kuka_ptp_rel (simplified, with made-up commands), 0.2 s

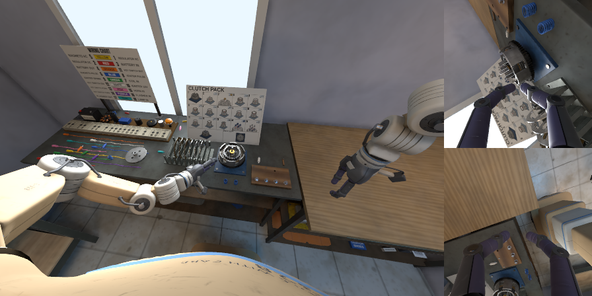R joints 111 46 -117 112 -73 8 -4, 362 -323 992, 0 0 -100, -92 38 0, 27, tips 0 -22 146, 0 22 146. L joints 53 35 -117 100 43 -32 35, 463 101 902, 80 -48 -36, -9 50 -86, 7, tips 0 12 146, 0 -12 146. Torso joints 575. Base. Head 8 49. Camera 95 11 1441, 64 9 -76, 14 -99 0

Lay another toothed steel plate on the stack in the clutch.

R: PTP_REL {A1 -0.05, A2 0.00, A3 -0.01, A4 0.03, A5 0.04, A6 -0.06, A7 0.03}
R: GRIP(27.6)
L: PTP_REL {A1 13.26, A2 1.96, A3 1.28, A4 8.17, A5 -29.04, A6 -12.94, A7 8.62}
L: GRIP(7.8)
